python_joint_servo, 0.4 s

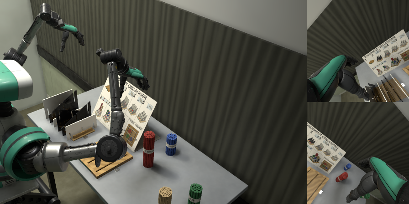R joints 107 46 -47 96 72 -113 39, 495 -229 468, 0 0 -100, 100 0 0, 96, tips 15 -12 123, 21 106 124, 4 106 125, -13 107 122, -28 104 102. L joints 111 44 -47 90 71 -115 35, 499 241 496, 1 1 -100, -100 0 -1, 96, tips 15 12 123, 21 -106 124, 4 -106 125, -13 -107 122, -28 -104 102. Torso joints 240. Base. Camera -225 -1117 1194, 57 60 -56, 74 -67 4
right.servo_j([1.866, 0.804, -0.825, 1.674, 1.261, -1.968, 0.683])
right.gripper.move(0.096)
right.move_thumb(0.015, -0.012, 0.123)
right.move_index(0.021, 0.106, 0.124)
right.move_middle(0.004, 0.106, 0.125)
right.move_ring(-0.013, 0.107, 0.122)
right.move_little(-0.028, 0.104, 0.102)
left.servo_j([1.933, 0.764, -0.823, 1.574, 1.236, -2.001, 0.617])
left.gripper.move(0.096)
left.move_thumb(0.015, 0.012, 0.123)
left.move_index(0.021, -0.106, 0.124)
left.move_middle(0.004, -0.106, 0.125)
left.move_ring(-0.013, -0.107, 0.122)
left.move_little(-0.028, -0.104, 0.102)
torso.move(0.240)
base.move(0.000, 0.000, 0.000)

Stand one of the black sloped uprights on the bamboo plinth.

right.servo_j([1.867, 0.809, -0.821, 1.680, 1.265, -1.971, 0.685])
left.servo_j([1.936, 0.764, -0.822, 1.579, 1.238, -2.006, 0.622])
base.move(0.047, 0.021, -0.019)
